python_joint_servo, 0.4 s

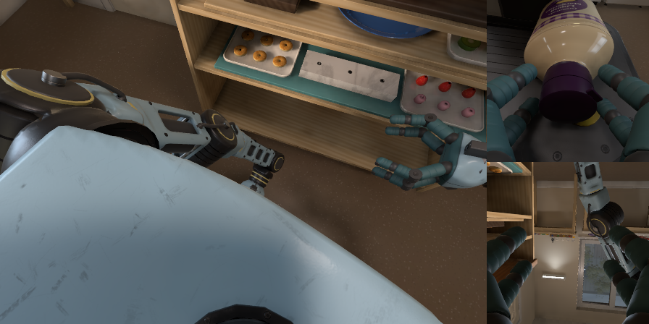R joints 48 66 -63 112 -40 55 5, 391 -82 633, -13 93 -33, -99 -15 -4, 73, tips 18 -45 131, 19 44 131, -19 44 131, -19 -45 131. L joints 37 0 -116 25 125 -98 -60, 151 103 284, -96 -6 -26, -9 99 9, 54, tips 18 35 131, 19 -35 131, -19 -35 131, -19 35 131. Torso joints 334. Base. Head 35 69. Camera 98 31 1007, 29 21 -93, 57 -82 0
right.servo_j([0.843, 1.145, -1.098, 1.956, -0.692, 0.965, 0.094])
right.gripper.move(0.073)
right.move_thumb(0.018, -0.045, 0.131)
right.move_index(0.019, 0.044, 0.131)
right.move_middle(-0.019, 0.044, 0.131)
right.move_ring(-0.019, -0.045, 0.131)
left.servo_j([0.649, 0.000, -2.020, 0.440, 2.189, -1.718, -1.055])
left.gripper.move(0.054)
left.move_thumb(0.018, 0.035, 0.131)
left.move_index(0.019, -0.035, 0.131)
left.move_middle(-0.019, -0.035, 0.131)
left.move_ring(-0.019, 0.035, 0.131)
torso.move(0.334)
base.move(0.000, 0.000, 0.000)
head.move(0.612, 1.200)

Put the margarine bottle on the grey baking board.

right.move_thumb(0.018, -0.044, 0.132)
right.move_index(0.019, 0.045, 0.131)
left.gripper.move(0.029)
left.move_thumb(0.018, 0.024, 0.131)
left.move_index(0.019, -0.025, 0.131)
left.move_middle(-0.019, -0.025, 0.131)
left.move_ring(-0.019, 0.025, 0.131)
head.move(0.611, 1.200)
